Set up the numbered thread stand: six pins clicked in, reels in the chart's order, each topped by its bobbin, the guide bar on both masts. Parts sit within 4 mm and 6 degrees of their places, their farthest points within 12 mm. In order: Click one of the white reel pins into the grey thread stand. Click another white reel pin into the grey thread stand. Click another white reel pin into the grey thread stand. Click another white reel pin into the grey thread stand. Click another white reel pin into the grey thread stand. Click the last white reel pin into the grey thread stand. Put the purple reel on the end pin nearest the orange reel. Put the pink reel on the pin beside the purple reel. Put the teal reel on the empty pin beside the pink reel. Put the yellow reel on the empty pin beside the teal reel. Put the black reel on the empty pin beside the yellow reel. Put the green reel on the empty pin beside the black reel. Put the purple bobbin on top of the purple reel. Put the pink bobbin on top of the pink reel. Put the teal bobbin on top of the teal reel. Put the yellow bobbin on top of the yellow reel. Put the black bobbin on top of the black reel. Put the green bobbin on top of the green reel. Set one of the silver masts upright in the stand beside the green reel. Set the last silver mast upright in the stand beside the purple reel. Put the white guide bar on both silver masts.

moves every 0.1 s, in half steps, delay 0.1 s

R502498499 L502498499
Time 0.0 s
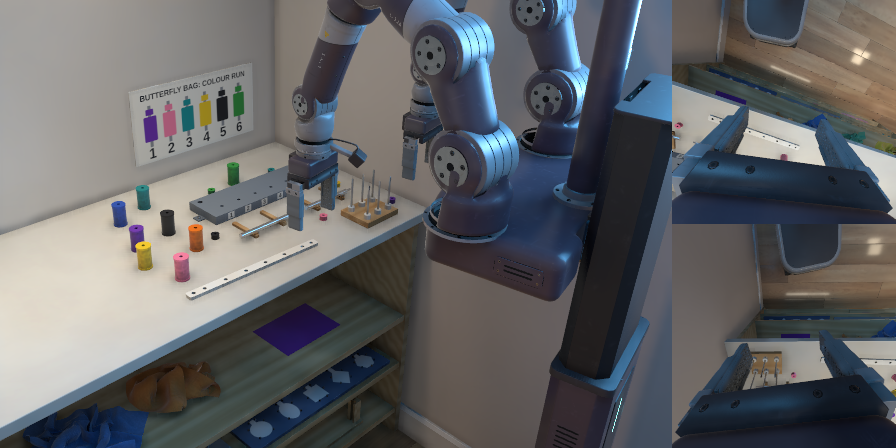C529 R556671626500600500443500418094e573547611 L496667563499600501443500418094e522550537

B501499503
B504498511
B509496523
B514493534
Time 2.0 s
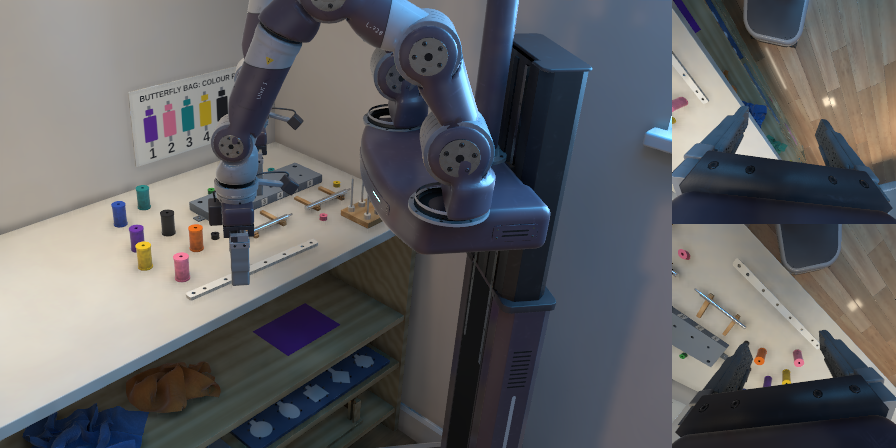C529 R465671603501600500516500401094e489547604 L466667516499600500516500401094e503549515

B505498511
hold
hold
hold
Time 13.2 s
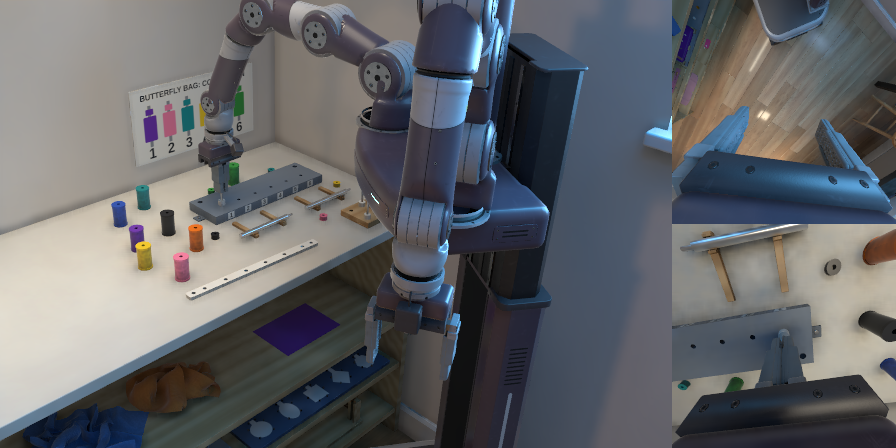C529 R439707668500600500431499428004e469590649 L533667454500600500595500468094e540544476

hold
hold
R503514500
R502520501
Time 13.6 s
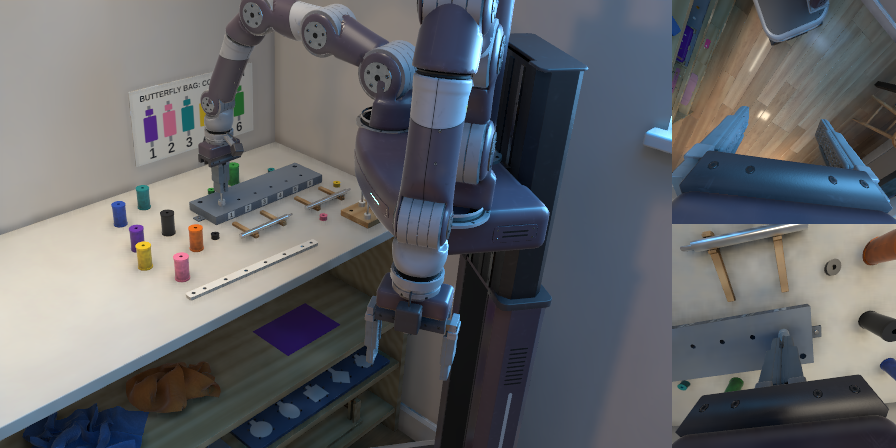C529 R439707668500600499431499428004e469590649 L533667454500600500595500468094e540544476

R502524501
R502524501
hold
hold
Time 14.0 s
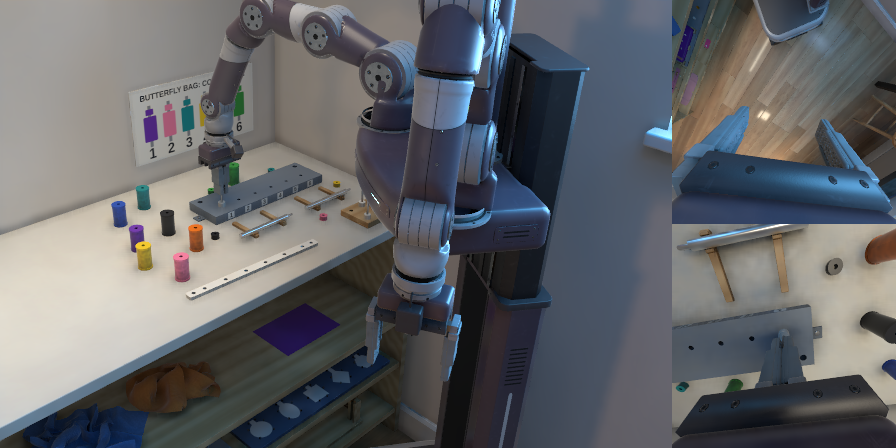C529 R439709668500600500431500428004e468592649 L533667454500600500595500468094e540544476

R502516501
R502510501
R502504501
R502498501
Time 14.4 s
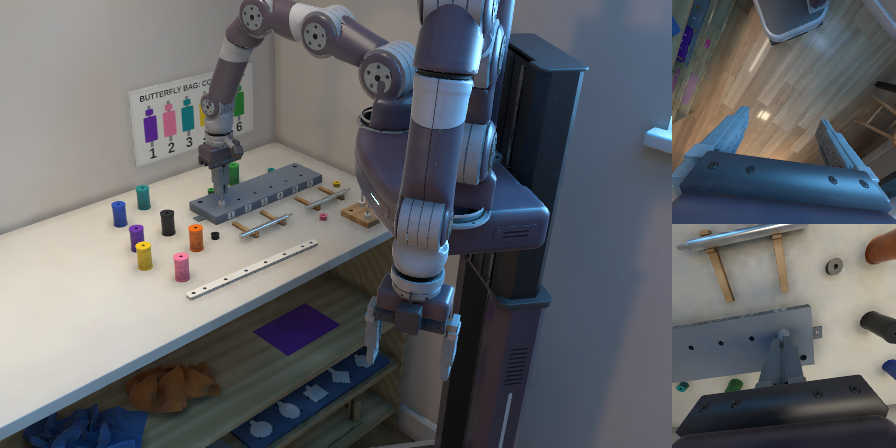C529 R439709668500600500431500428004e468592649 L533667454500600500595500468094e540544476

hold
hold
hold
R503498500502500501514
hold
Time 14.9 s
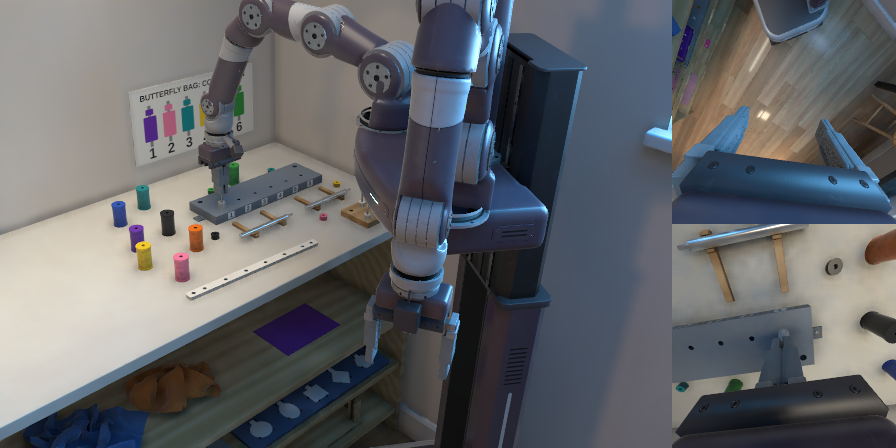C529 R439709668500600499431499428004e469591649 L532667454500600500595500468094e540544476

hold
hold
R501488498
R501474498
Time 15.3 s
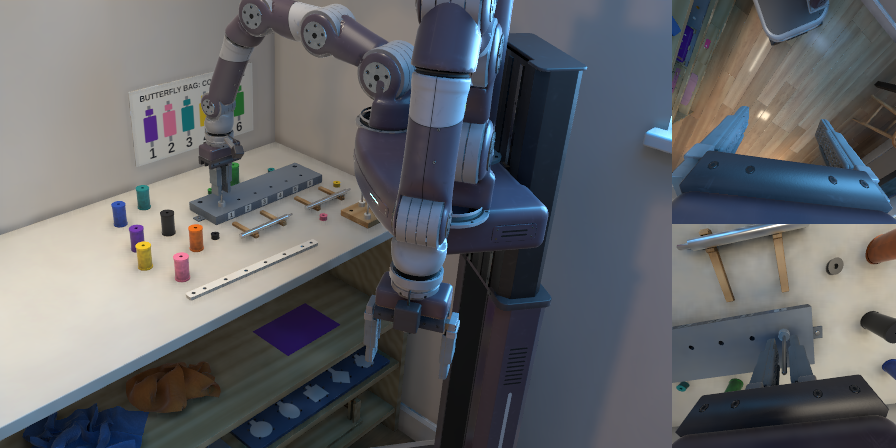C529 R439708668499600500431500428018e469591649 L532667454500600500595500468094e540544476

R503450500
R506422502
R528414503500498500506
R561430505498496499500
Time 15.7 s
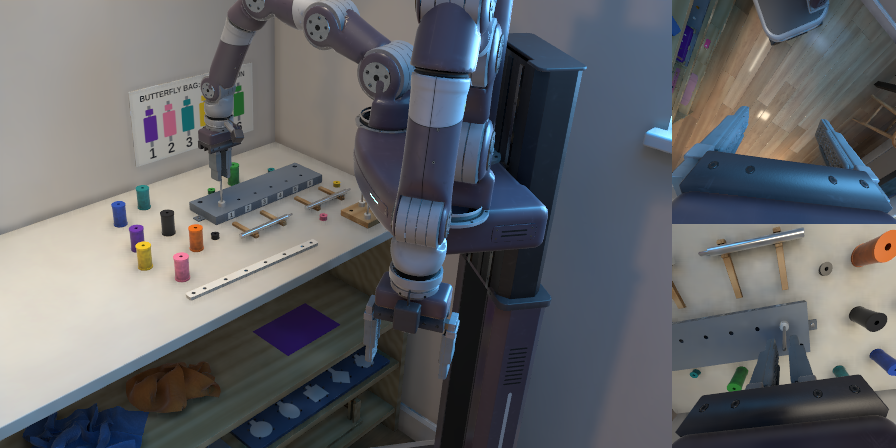C529 R440696668499600500431500427018e471582647 L532667454500600500595500468094e540544476

R588454508498496499500
R604476510
R611490512501498498500
R612494513
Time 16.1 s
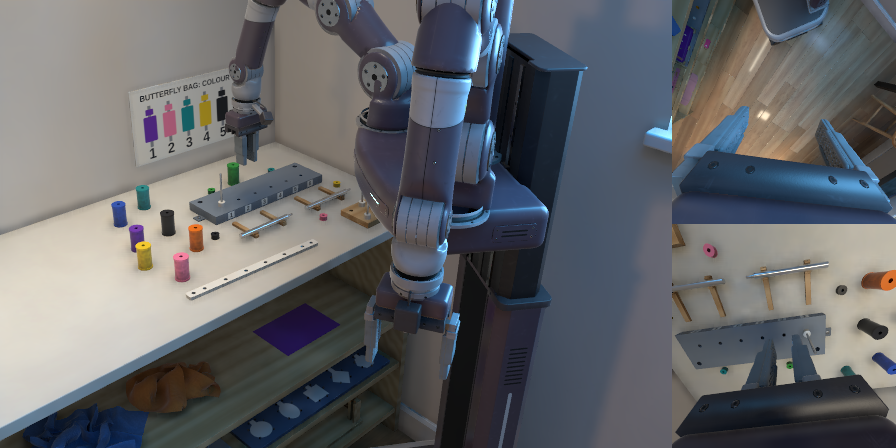C529 R458688670499600500433499426024e480568649 L532667454500600500595500468094e540544476

R612492510
R612492510498504499500
R612494510498506499500
R613494511500508497500
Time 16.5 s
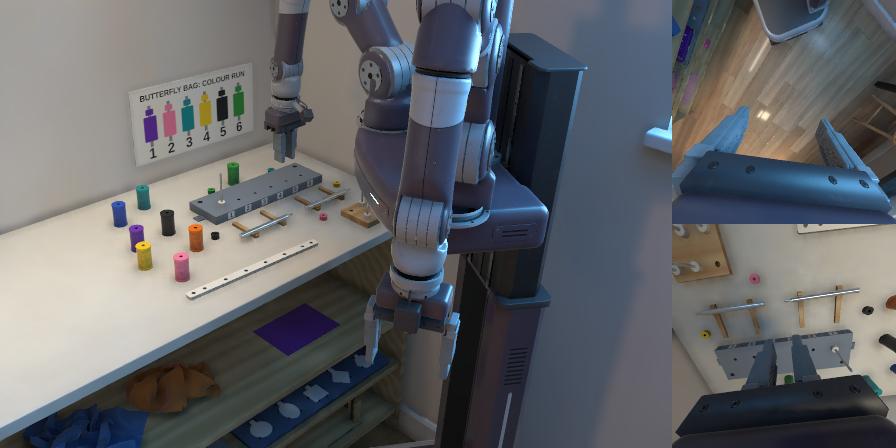C529 R481686672499600500432499427024e493563655 L532667454500600500595500468094e540544476

R613494511501510498500
R612494510501514498500
R612494510500516497500
R613494509500516497500
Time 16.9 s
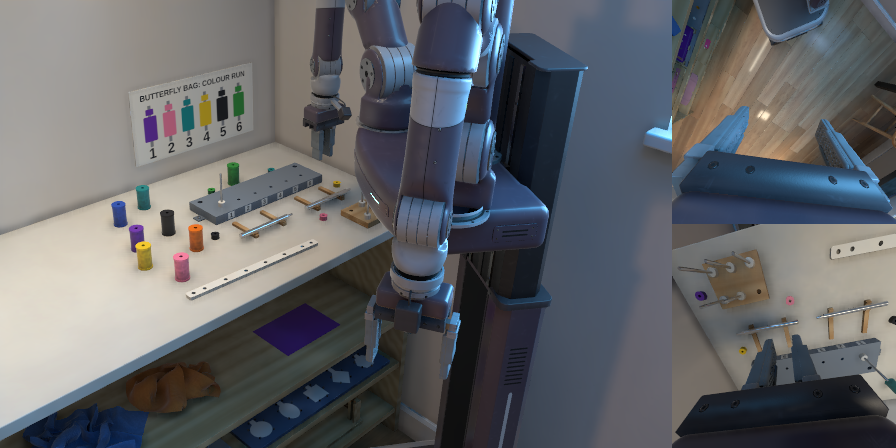C529 R504685674499600500426499432024e508559661 L533667454500600500595500468094e540544476

R607504509500516500500
R598522508500516500500
R572534506500512500500e560534517 Le498500499
R537540500500508500500
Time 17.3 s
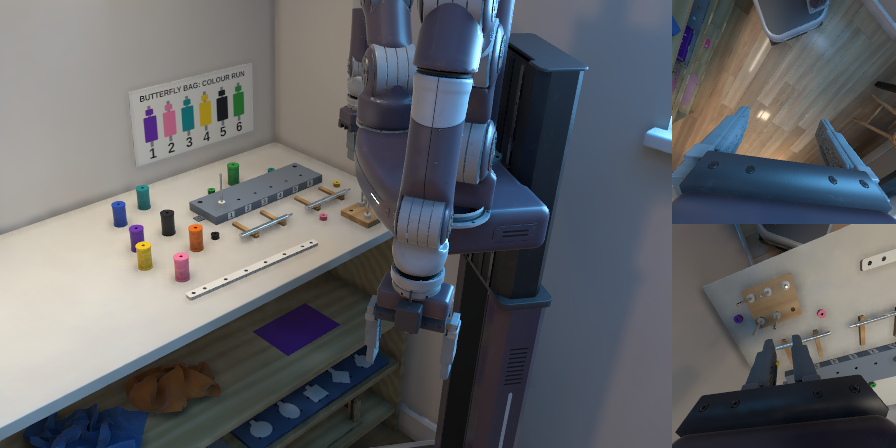C529 R525687677500600500419500441024e525560666 L533667454500600500595500468094e540544476

R512532497
hold
hold
hold
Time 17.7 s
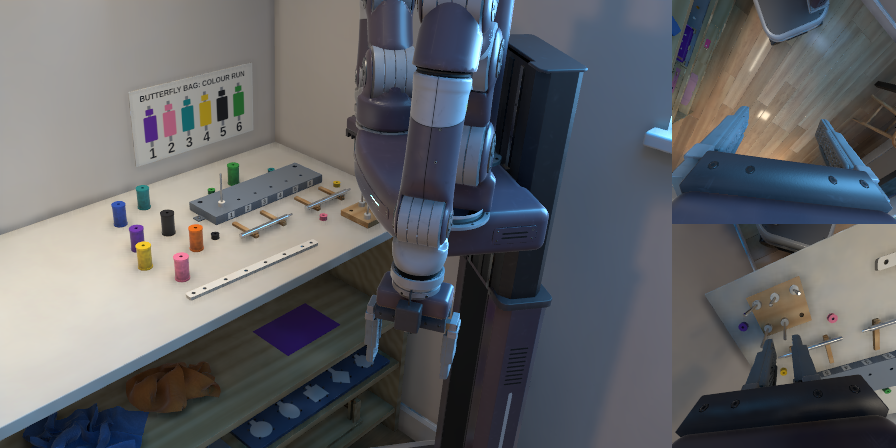C529 R528692677500600500418500443024e529566668 L533667454500600500595500468094e540544476

hold
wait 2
R497500500
hold
R498500499
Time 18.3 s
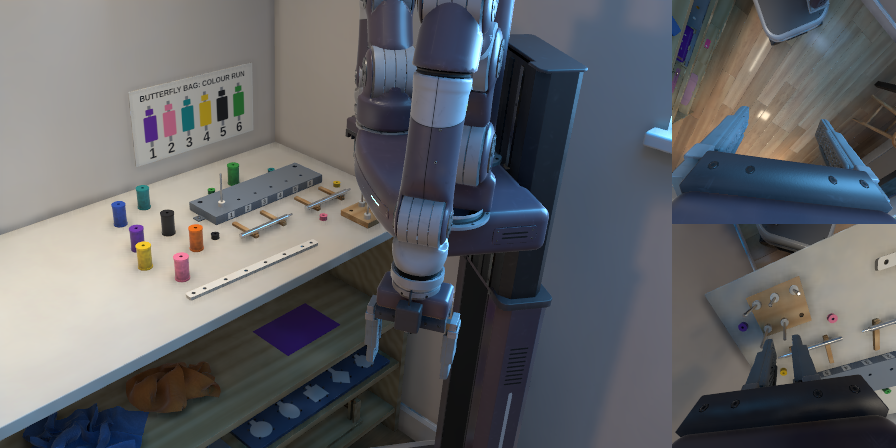C529 R528692677500600500418500443024e529566668 L533667454500600500595500468094e540544476

hold
hold
R498510499500500500500 Le496496485
R498524499
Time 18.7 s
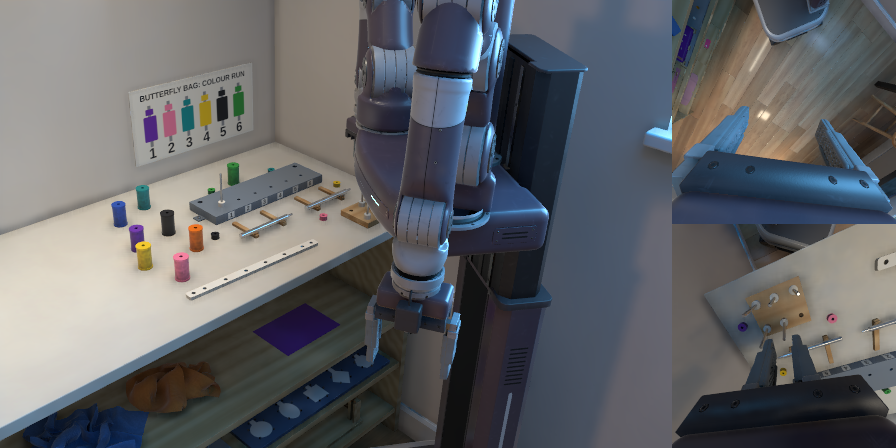C529 R528693676500600500418500443024e529566667 L533667454500600500595500468094e540544476

R497544500
R498558499
R500560500
R500552500
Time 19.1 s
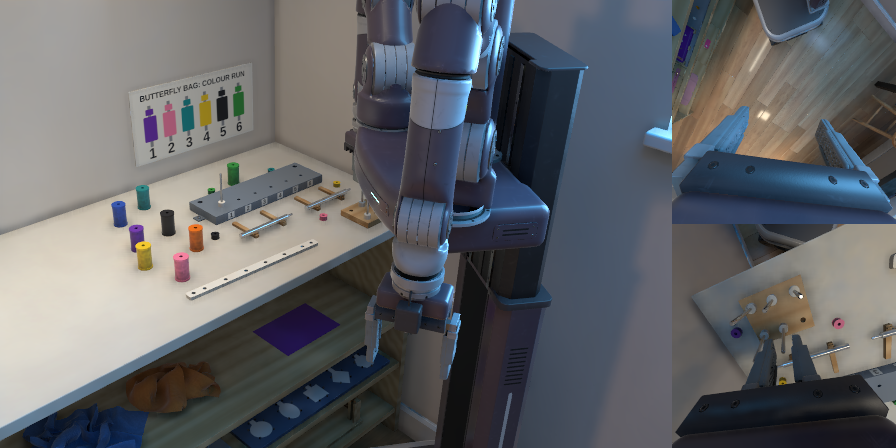C529 R527703676500600500418500443024e528574671 L533667454500600500595500468094e539543474

R500538500
R500524497
hold
hold
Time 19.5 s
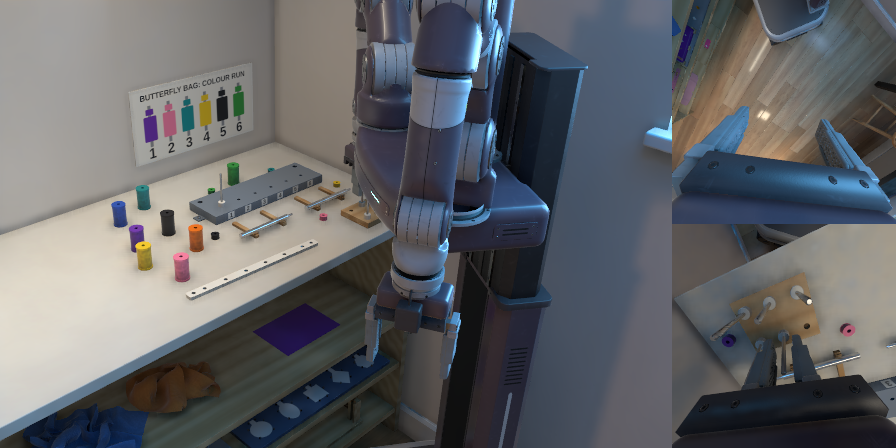C529 R527711676500600500418500443024e528583674 L533667454500600500595500468094e539543474

hold
R500500500501500498476
hold
R500498500500500500500
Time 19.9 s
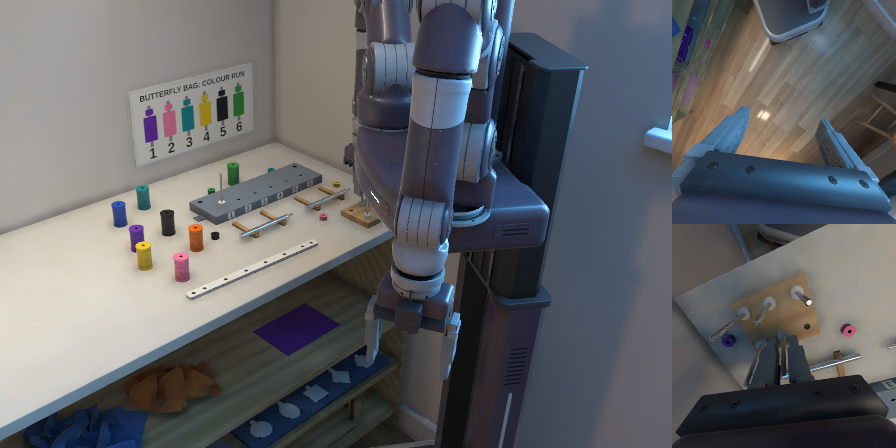C529 R527711676500600500418501443005e527584674 L533667454500600500595500468094e539543474

hold
R501496498
R500484500
R493470500500498500500
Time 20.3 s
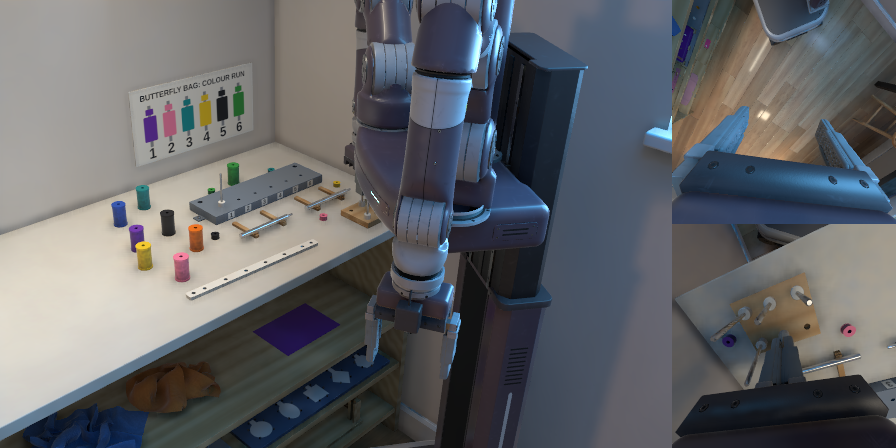C529 R528710676500600500418500443004e528583674 L533667454500600500595500468094e539543474

R468458499500488500500
R438456499500480500500
R411466499500482500500
R396480500498486499500e411482489 Le502500501
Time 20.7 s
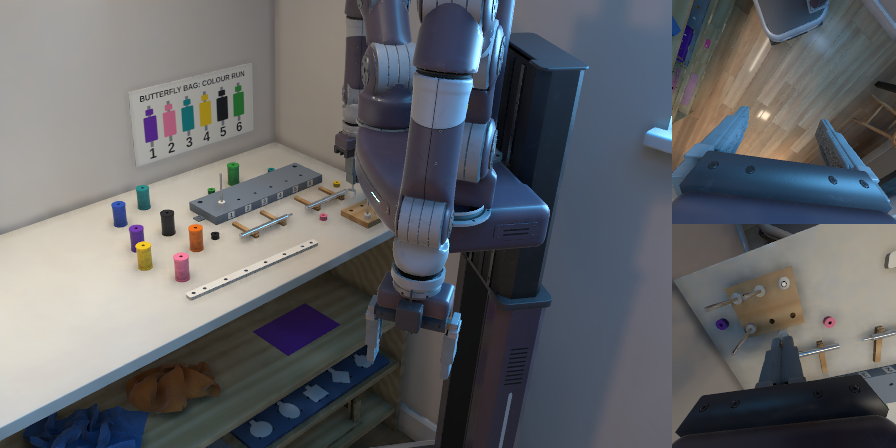C529 R519702676500600501424501436004e522576671 L533667454500600500595500468094e539543474

R398488500498488499500
R406490503500488500500
R415490504500490500500
R430490501500492500500
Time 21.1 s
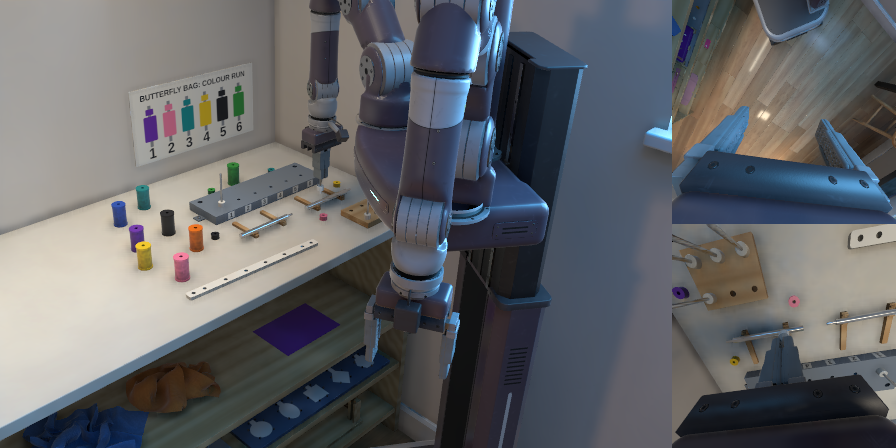C529 R499700676500600500430500429004e504573668 L532667455500600500595500468094e539543474

R438492499500492500500
R441494499500494500500
R428494499500494500500
R407490498502494501500
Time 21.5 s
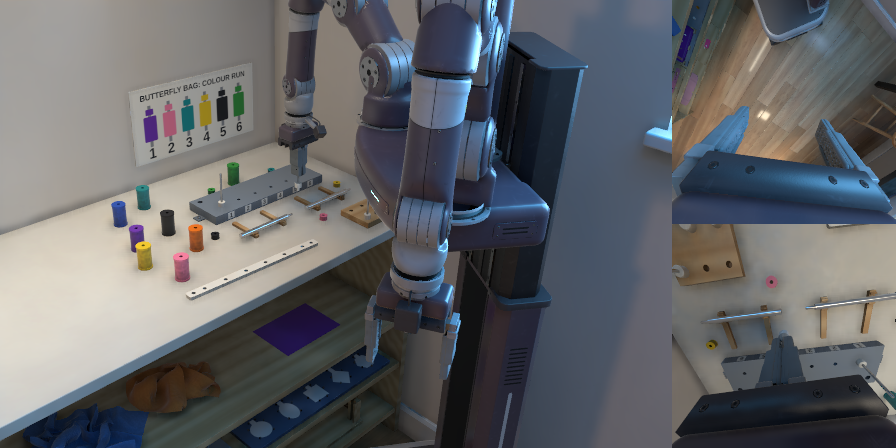C529 R485698677501600500433500426004e495573664 L533667454500600500595500468094e539543474

R391488499500494503500
R390488498499498502500
R391496499
R396506500
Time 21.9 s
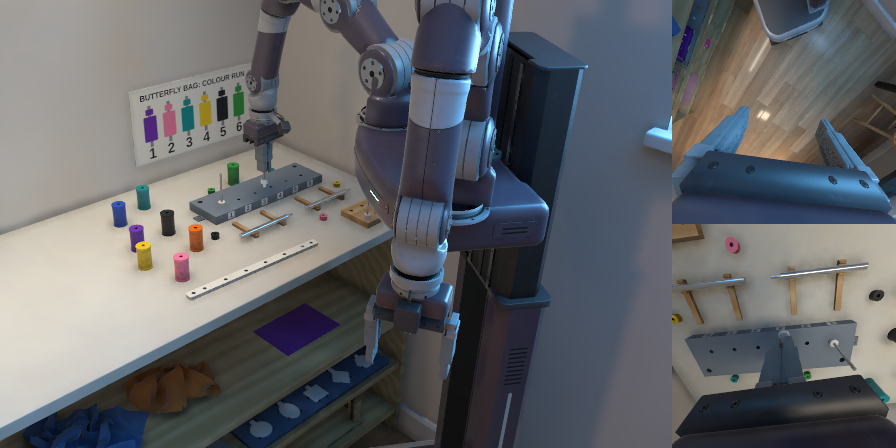C529 R462696677501600500435501424004e484575657 L532667454500600500595500468094e539543474

R423520500
R463530500500498503500
R490526500
hold
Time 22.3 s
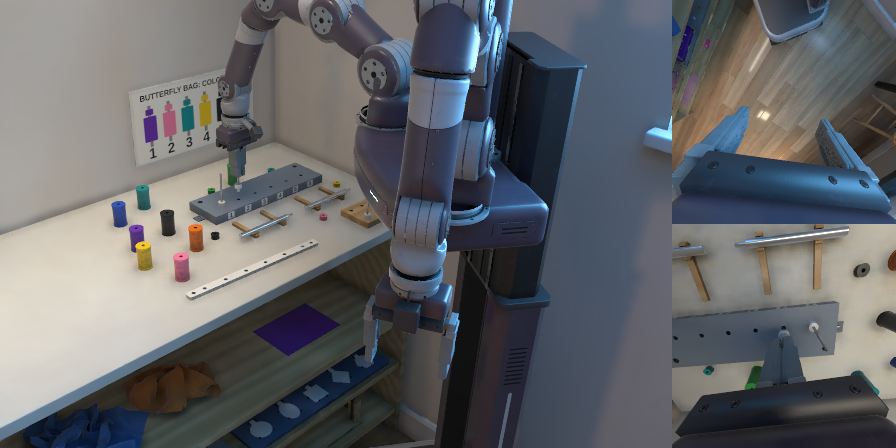C529 R449701677501600500436500423004e476583654 L532667454500600500595500468094e539543474

hold
hold
hold
hold
hold
